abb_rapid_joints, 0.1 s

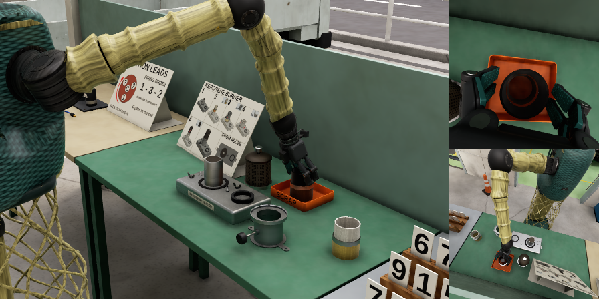R joints 119 37 8 93 -97 -19 -100, 810 -523 88, 36 -15 -92, -38 -93 0, 96. Torso joints 799. Base. Camera -748 -1468 909, 71 59 -37, 64 -77 0
MoveAbsJ [118.8,37.1,7.6,92.9,-96.9,-18.9,-99.6], vmax, fine, tool0;
g_MoveTo 96.3;
Set_torso [799.0];
Set_base [0.0,0.0,0.0];

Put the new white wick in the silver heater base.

MoveAbsJ [120.1,37.2,7.1,94.0,-96.9,-19.2,-99.4], vmax, fine, tool0;
